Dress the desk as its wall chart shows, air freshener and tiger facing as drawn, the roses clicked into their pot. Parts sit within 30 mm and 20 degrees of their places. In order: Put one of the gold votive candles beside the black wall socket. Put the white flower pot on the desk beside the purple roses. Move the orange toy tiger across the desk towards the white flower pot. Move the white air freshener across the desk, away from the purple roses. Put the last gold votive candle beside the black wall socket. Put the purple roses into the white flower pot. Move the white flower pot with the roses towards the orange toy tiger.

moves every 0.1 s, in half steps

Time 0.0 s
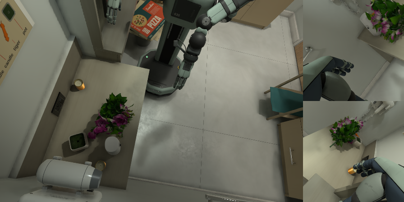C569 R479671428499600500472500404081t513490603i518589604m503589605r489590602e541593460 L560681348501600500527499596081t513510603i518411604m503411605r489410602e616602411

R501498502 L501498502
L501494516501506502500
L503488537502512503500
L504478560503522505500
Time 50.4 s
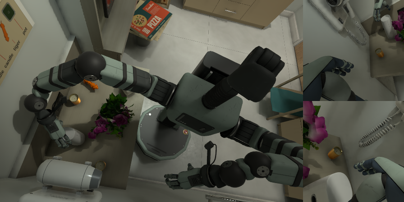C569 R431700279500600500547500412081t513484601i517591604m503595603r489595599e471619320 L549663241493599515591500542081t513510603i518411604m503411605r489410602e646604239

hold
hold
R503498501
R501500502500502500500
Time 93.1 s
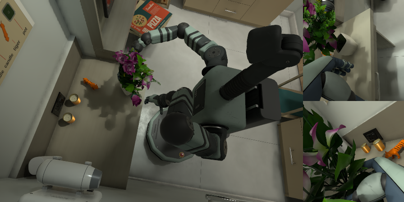C569 R499713361531506405406519471069t512501606i517572607m503593603r489576604e576689431 L536711318503595469564474428081t513510603i518411604m503411605r489410602e534611270

R502506499
R502506496t501525500m499482503r502500500
R502506496
R503508498
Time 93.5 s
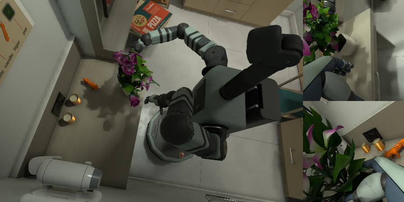C569 R499714361531506405406519471068t512502606i518572607m503593603r489576604e576690431 L536711318503595469564474428081t513510603i518411604m503411605r489410602e534611270

R503508498
hold
R502500499
hold
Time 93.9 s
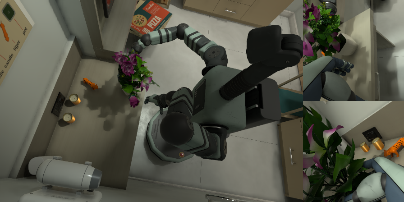C569 R499715361531506405406519471068t512502606i518572607m503593603r489576604e576690431 L536711318503595469564474428081t513510603i518411604m503411605r489410602e534611270

hold
R503506498
R503516498t501524499i499494499m500481502
R503522498
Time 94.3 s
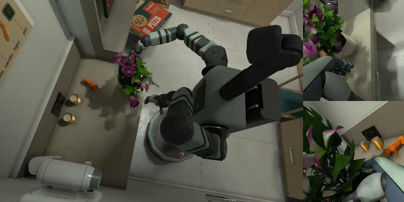C569 R499718361531506405406519471067t512503606i518571607m503593603r488576604e575691431 L536711318503595469564474428081t513510603i518411604m503411605r489410602e534611270

R503522498
R502522496
R502522496t500524499m500480503r502499500
R502524496
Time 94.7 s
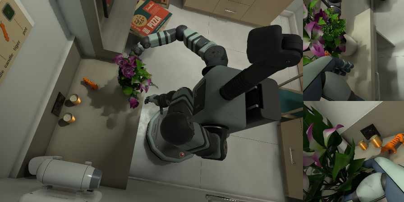C569 R499722361531506405406517471066t514503606i519570606m503592603r490575604e575692430 L536711318503595469564475428081t513510603i518411604m503411605r489410602e534611270

R503530498
R502534496i498495500r500503499e495518489
R502538496t498528498i498492500m500489502r498507498
R502536496
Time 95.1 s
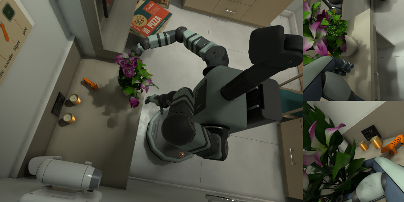C569 R499723361531507405406514470066t517503606i520570607m505592604r494571603e574694428 L536711318503595469564475428081t513510603i518411604m503411605r489410602e534611270

R503534498
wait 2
R503534498
hold
R503526498
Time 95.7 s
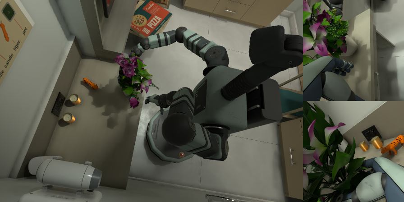C569 R499723361531507405405513470066t517503606i521570607m505593604r494572603e574694428 L536711318503595469565475428081t513510603i518411604m503411605r489410602e534611270

R503512498
R501500497
R501488497 L499500498
R503482498
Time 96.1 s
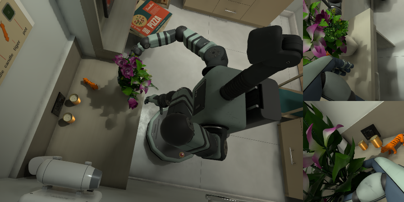C569 R499722361531507405406517471065t514505606i519571606m504594603r491573602e574693429 L535712318503595469564474428081t513510603i518411604m503411605r489410602e534611270

R503478498
R503482498t503526497i498490499m500485503r501503500
R503490498501500497500r502500500
Rr502498500
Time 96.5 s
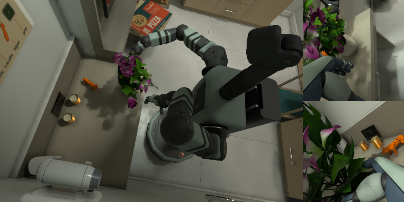C569 R499719361531506405406519471061t515509606i519570606m503594603r489578602e575692430 L536711318503595469564474428081t513510603i518411604m503411605r489410602e534611270

Rt500523496i498489499m500482503r502492500
Rt500523495i498489498m500480502r502491500
R502494496t501523495i498488498m500479502r502491500
R503488498t502525494i498488498m500478501r501493499
